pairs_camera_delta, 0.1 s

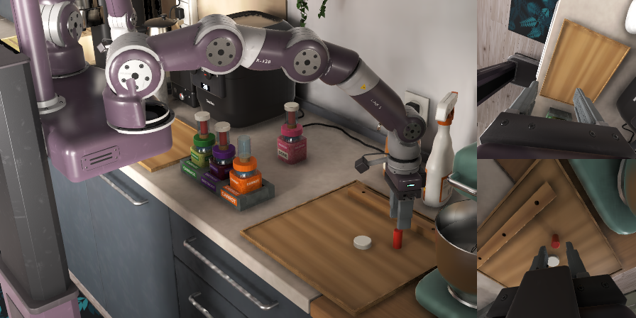R 353 128 1531, 5 89 45, 13 45 -89, 38. L -303 -178 1985, 4 89 45, 70 -34 62, 69. Base. Camera 914, -5 -89 -46

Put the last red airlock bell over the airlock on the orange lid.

R: position x=-1 y=+2 z=+0 rotation rx=-0.1 ry=+0.3 rz=-0.3 | L: position x=+0 y=+0 z=+1 rotation rx=-0.1 ry=+0.0 rz=+0.0 | base forward=+0 left=+0 turn_left=+0.0
